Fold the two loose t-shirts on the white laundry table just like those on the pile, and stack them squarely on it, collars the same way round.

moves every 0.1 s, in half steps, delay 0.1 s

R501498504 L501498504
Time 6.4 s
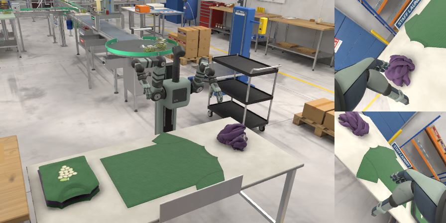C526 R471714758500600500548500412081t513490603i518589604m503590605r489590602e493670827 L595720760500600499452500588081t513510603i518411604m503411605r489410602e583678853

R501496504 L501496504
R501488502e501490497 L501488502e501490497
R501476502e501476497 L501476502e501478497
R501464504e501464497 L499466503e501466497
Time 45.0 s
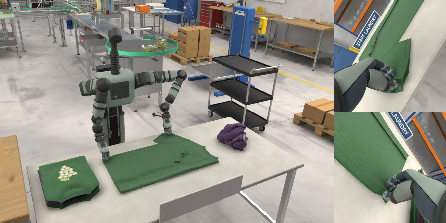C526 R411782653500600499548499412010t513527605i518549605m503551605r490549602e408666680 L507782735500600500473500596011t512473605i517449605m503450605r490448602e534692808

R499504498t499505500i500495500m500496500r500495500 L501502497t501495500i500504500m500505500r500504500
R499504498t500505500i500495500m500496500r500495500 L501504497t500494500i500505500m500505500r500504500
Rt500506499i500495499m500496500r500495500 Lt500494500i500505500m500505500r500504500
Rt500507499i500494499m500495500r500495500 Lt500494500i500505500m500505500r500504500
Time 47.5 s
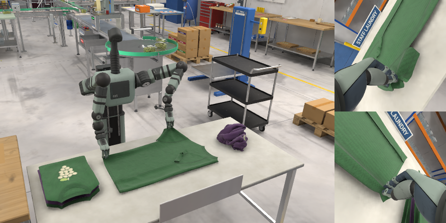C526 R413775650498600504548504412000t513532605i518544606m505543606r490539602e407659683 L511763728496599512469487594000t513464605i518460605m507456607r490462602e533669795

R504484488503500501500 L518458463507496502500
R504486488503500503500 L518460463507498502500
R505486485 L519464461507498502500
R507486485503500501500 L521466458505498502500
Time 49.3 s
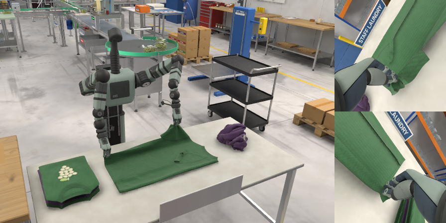C526 R416769644496600508548509413000t513532605i518544606m505543606r490539602e407654686 L521746709492597523466476591000t513464605i518460605m507456607r490462602e525654778

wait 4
R499496498 L503492490
R502494493503500501500 L511488477503498501500
R505494485 L518484463
R508494482503500501500 L523482453503498501500e491504459
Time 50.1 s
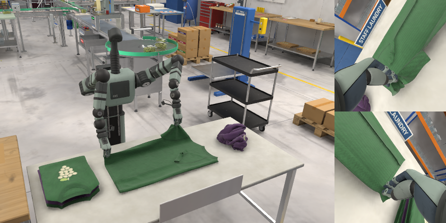C526 R416768643495599509548510413000t513532605i518544606m505543606r490539602e406654686 L522745707491597523465475590000t513464605i518460605m507456607r490462602e524653776

R508494482503500501500 L527484447503496501500
R508494482503500501500 L528488445i498517491
R507496480503500501500 L528494445502498499500
R507498480503500501500 L527498447502498499500
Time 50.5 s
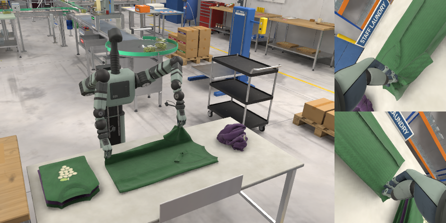C526 R419767639494599511548512413000t513532605i518544606m505543606r490539602e406654686 L528743696489596525464473589000t513464605i518460605m507455607r490462602e522654767

R507498480503500501500 L527502447500496500500
R508500482503500501500 L527504447
R508502482503500501500 L529506446499496498500
R508502482503500501500 L529508446
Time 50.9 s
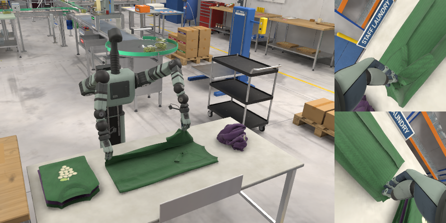C526 R421767635493599513548515413000t513532605i518544606m505543606r490539602e406656685 L534743684489596526462472588000t513464605i518459605m507456607r490462602e519657756

R508502482503500501500 L525512448497498499500
R508504482503500503500 L526518450497496497500
R509508484503500503500 L525524452495496498500
R507510485503500501500 L524530457495496498500
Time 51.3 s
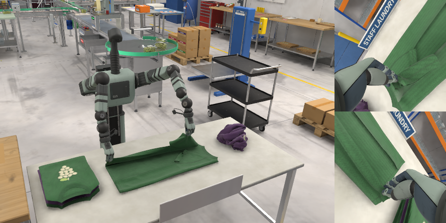C526 R423768631491598515547518414000t513532605i518544606m505543606r490539602e406658683 L540746673489596525460473588000t513464605i518459605m507456607r490462602e516664745

R507510485504500500500 L523534459495496498500
R506512487 L521536460495496498500
R506514487503500501500 L518540461495498498500
R505516490503500503500 L517544466494498496500
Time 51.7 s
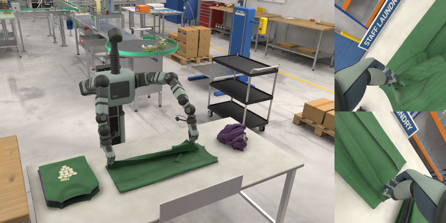C526 R425771627490598518547520414000t513532605i518544606m505543606r490539602e406662681 L545754663489597521457476587000t513464605i518459605m507456607r490462602e513675736

R505516490 L514550474493496494500
R504518492503500501500 L510554481492496495500
R502520493504500500500 L508558486492496496500
R500520496505500502500 L505556490492496496500
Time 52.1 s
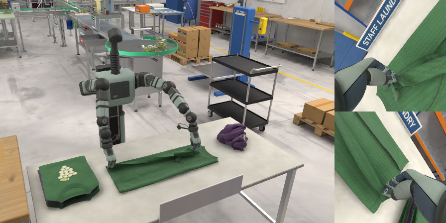C526 R426775625489597520547523415000t513532605i518544606m505543606r490539602e406666679 L549764656492598517455481587000t513464605i518459605m507456607r490462602e509689730

R501516497 L500546494494498496500
R500510500 L500532500495498498500
R499504503500500500500 L498516505
L496504506
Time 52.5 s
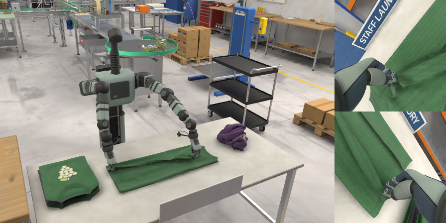C526 R426778624488597522547525415000t513532605i518544606m505543606r490539602e406670677 L550775654493599513453486587000t513464605i518459605m507456607r490462602e507700728

hold
hold
hold
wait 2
R500498504
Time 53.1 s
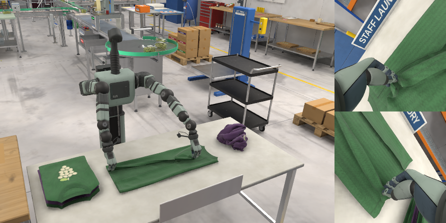C526 R426778624488597522547526415000t513532605i518544606m505543606r490539602e406671677 L550776654493599512453486587000t513464605i518459605m507456607r490462602e507701728

hold
hold
hold
R498500501495500498500t504532483i498481491m499491495 L498498507497500497500t503469484i498515492m497511494r500499500
R498500501490500495500t502518492i499493497m498500498r499507501 L498498507492500495500t501484492i499502499m497502497r499492501
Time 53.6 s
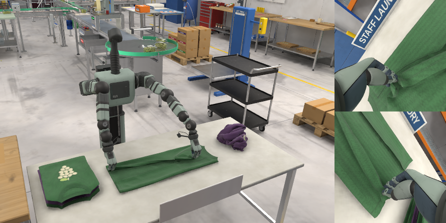C526 R426778624488597522547526415000t513532605i518544606m505543606r490539602e407670677 L550776654493599512453486587000t513464605i518459605m507456607r490462602e507701728

R499500503487500494500t500495498i500511500m499513500r498523502 L496498506489500493500t500507499i500485502m497487499r498477503
R501500502486500492500t499482499i500521499m499521500r500522500 L496498506489500493500t501519500i501479501m499483500r498472501
R500502500488500492500t499478500i500521499m500520500r500520499 L498500505489500493500t500525500i501479500m499485499r500480500
R500502500489500493500t500483500r501509498 L497500503489500493500i500485499m500487500r502491498
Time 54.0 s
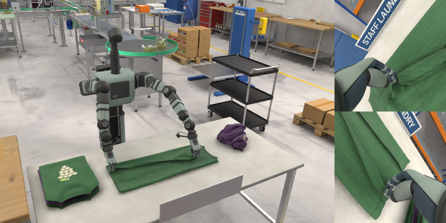C526 R427779624492599514547517414012t513529604i518552606m504553605r488556604e407670678 L550776654497600506452494588008t513468604i518449606m504446606r488443604e511695731

R498502501487500494500t500493500i500505500r501506499 L497500503490500495500t499510499i499493499m500493499e513502512
R500500500487500494500m500501500 L499498503490500495500m500496500r501499499
R502500495487500494500 L500498500490500495500t500501500
R508502486488500492500 L502498493490500495500
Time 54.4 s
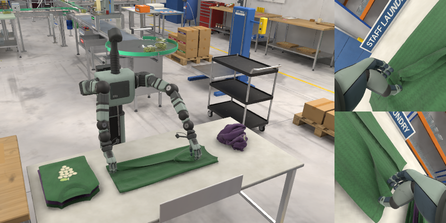C526 R427779623497600506548507413041t513512604i518566605m504566605r490566602e407670678 L551776654501600498452502588040t512487604i518435605m503434605r490434602e515693735

R511502477486500490500 L505498485489500493500
R514500469484500491500 L508498482488500492500
R517500466485500493500 L508498482489500493500
R519498465487500494500 L508496482489500493500
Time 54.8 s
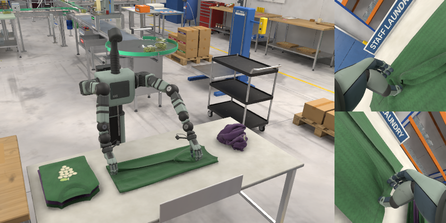C526 R430780618503600496548495412041t513512604i518566605m504566605r490566602e407673677 L552776651506599490452512587041t512487604i517434605m503434605r489434602e515695735

R519498465490500495500 L509496484490500495500
R517496466492500495500 L507494485490500495500
R515494467494500496500 L507492489492500495500
R517488470494500496500 L504484492494500496500
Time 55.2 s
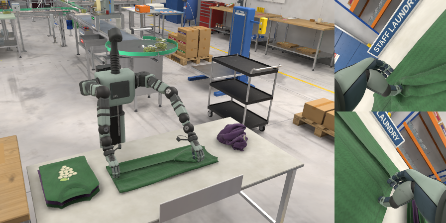C526 R434780610507599488548486413041t513512604i518566605m504566605r490566602e407677675 L555776646509598483453520586041t512487604i517434605m503434605r489434602e514699734

R516476481 L505472502499500498500
R515464494500500500500 L504462509503500501500
R513458501 L504460516503500503500
R512458504503500501500 L503460518503500503500
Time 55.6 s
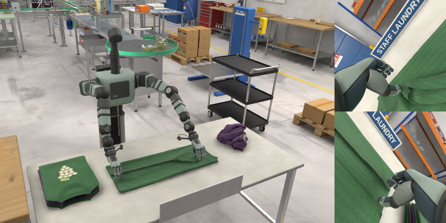C526 R438775606508599486548484414041t513512604i518566605m504566605r490566602e407677675 L556771645511598481453521586041t512487604i517434605m503434605r489434602e514696734

R510458505 L503460518503500503500
R510458505e510478515 L503460518504500500500
R508466505501500502500 L502468516503500501500
R506474504 L500476513503500501500
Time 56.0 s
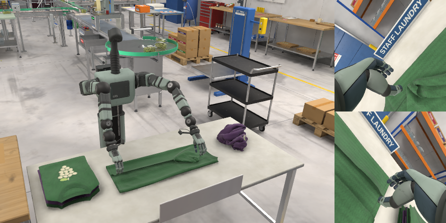C526 R441767606507599487548485413041t513512604i518566605m504566605r490566602e408671678 L557763649509598484453519586041t512487604i517434605m503434605r489434602e517688737

R501486504
L497494503
hold
hold
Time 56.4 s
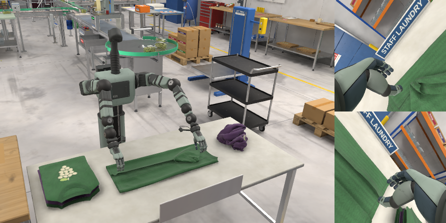C526 R442764607506599487548486413041t513512604i518566605m504566605r490566602e409668680 L557760650508599485453517586041t512487604i517434605m503434605r489434602e518685739

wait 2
L497496503
hold
L497496503
hold
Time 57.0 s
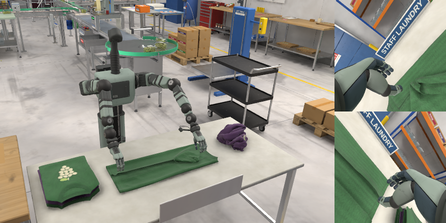C526 R441764607506599487548486413041t513512604i518566605m504566605r490566602e409668680 L557760650508599485453517586041t512487604i517434605m503434605r489434602e518685739

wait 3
R498498505 L496498506 B502499500
R497498510 L495498510 B503498500
R499498513 L497498514 B505498500
R497500516 L497498516 B507497500
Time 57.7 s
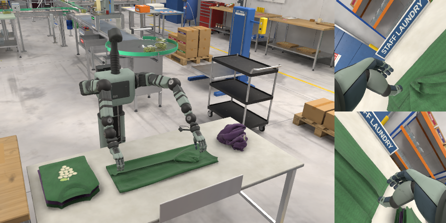C526 R441764607507599487548486413041t513512604i518566605m504566605r490566602e409668679 L557760650508598485453517586041t512487604i517434605m503434605r489434602e518684739

R497498520 L499496520e512500515 B509496500
R498500522 L498500522 B510495500
R496500525 L495498527 B511495500
R498498529 L494496530 B512494500
